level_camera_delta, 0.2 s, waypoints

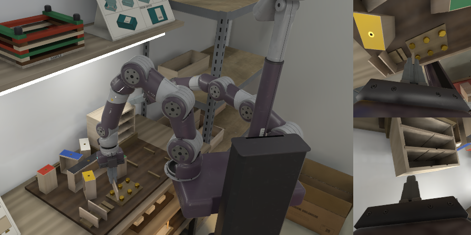R -147 799 1463, -89 46 3, -4 -1 -100, 0. L -176 921 1043, 9 99 -11, 93 -4 37, 4. Base. Camera 1042, 4 51 86, 100 -8 0

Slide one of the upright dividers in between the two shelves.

R500500500500500500501 L508491513501519499496 B500500500
